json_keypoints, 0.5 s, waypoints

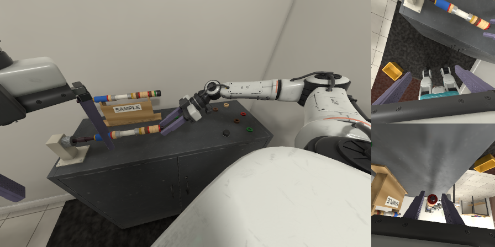R 489 -275 83, 42 69 -59, -86 51 -1, 49. L 373 4 249, 0 0 -100, 0 -100 0, 128. Head -44 40. Camera 131 -59 456, 54 -53 -65, -70 -72 0
{"right": {"points": [438.7, -358.2, 154.2, 518.0, -292.9, 83.4, 459.2, -257.8, 83.0]}, "left": {"points": [372.7, 3.9, 368.8, 372.8, -70.2, 248.9, 372.5, 77.8, 248.7]}, "head": [-0.772, 0.706]}

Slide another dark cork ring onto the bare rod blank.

{"right": {"points": [458.5, -432.8, 203.2, 514.7, -408.0, 94.5, 452.6, -379.3, 90.5]}, "left": {"points": [372.6, 3.8, 368.9, 372.7, -70.4, 249.0, 372.4, 77.6, 248.8]}, "head": [-0.771, 0.706]}
